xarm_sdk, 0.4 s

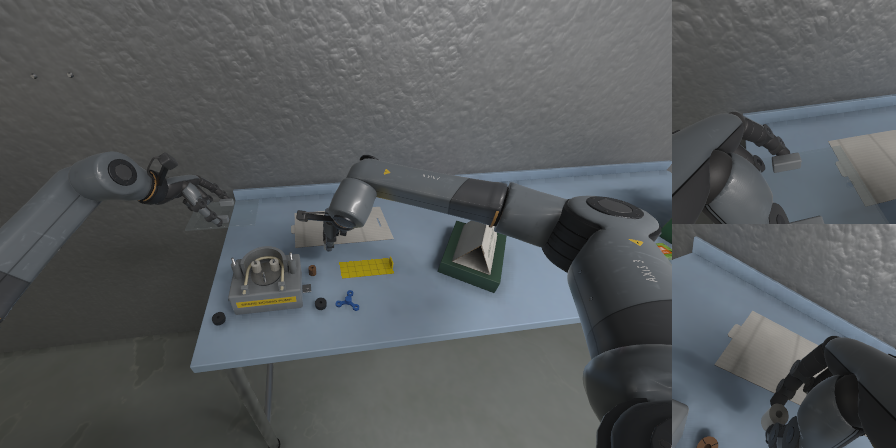R 635 -130 932, 4 14 -99, 97 -24 0, 4, tips 16 32 123, 25 61 124, 6 44 67, -13 40 59. L 705 119 1029, -6 -57 -82, -100 3 6, 51, tips 17 -2 124, 28 -94 125, 6 -45 64, -14 -43 56. Base. Head -14 39. Camera 134 -21 1408, 75 -19 -63, -25 -97 0
right.set_servo_cartesian([635.3, -130.3, 931.5, 179.9, -8.5, 76.3])
right.set_gripper_position(36)
right.move_thumb(15.9, 31.9, 123.2)
right.move_index(24.8, 60.8, 124.2)
right.move_middle(5.6, 44.1, 67.3)
right.move_ring(-13.3, 40.5, 59.2)
left.set_servo_cartesian([705.3, 119.0, 1029.2, 176.1, -34.6, -89.7])
left.set_gripper_position(451)
left.move_thumb(16.9, -1.7, 123.9)
left.move_index(27.8, -93.7, 125.2)
left.move_middle(5.6, -44.5, 63.6)
left.move_ring(-13.5, -42.7, 56.3)
base.move(0.0, 0.0, 0.0)
head.move(-14.2, 39.1)

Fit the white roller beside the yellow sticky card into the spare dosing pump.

right.set_servo_cartesian([615.9, -91.7, 1010.3, 180.3, -8.6, 74.8])
right.set_gripper_position(0)
right.move_thumb(18.8, 43.9, 120.0)
right.move_index(23.8, 49.3, 120.2)
right.move_middle(5.6, 44.1, 63.8)
right.move_ring(-13.3, 41.5, 57.1)
left.set_servo_cartesian([705.0, 119.2, 1029.7, 176.2, -34.6, -89.7])
left.set_gripper_position(315)
left.move_thumb(18.9, -18.7, 123.9)
left.move_index(25.9, -76.2, 126.3)
left.move_middle(5.6, -44.6, 63.6)
left.move_ring(-13.4, -42.3, 56.3)
head.move(-14.1, 39.0)
